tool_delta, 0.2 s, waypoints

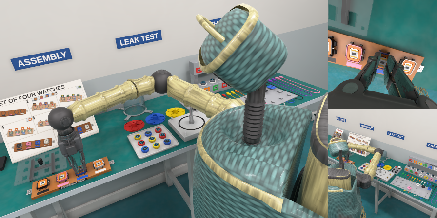R -421 634 726, 0 100 0, 92 -1 39, 20. Base. Camera 1459, -5 49 87, 99 11 0

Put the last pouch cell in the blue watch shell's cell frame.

R499499503500500500496 B500500500
